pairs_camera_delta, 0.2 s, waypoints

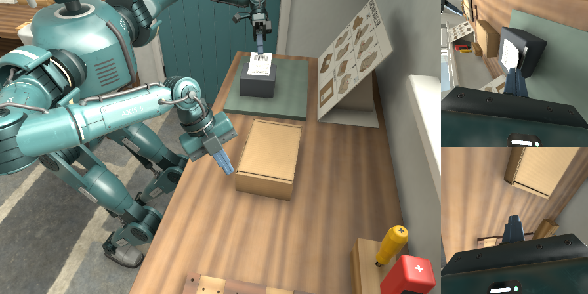R 16 47 727, 44 72 53, 86 -51 -2, 0. L 146 -347 1167, 2 98 -20, 14 19 97, 0. Base. Camera 1430, -4 -73 -69

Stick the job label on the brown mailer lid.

R: position x=+0 y=+0 z=+0 grip=+1 | L: position x=-1 y=-15 z=-17 rotation rx=-1.6 ry=-0.2 rz=+0.2 grip=-1 | base forward=+0 left=+0 turn_left=+0.0
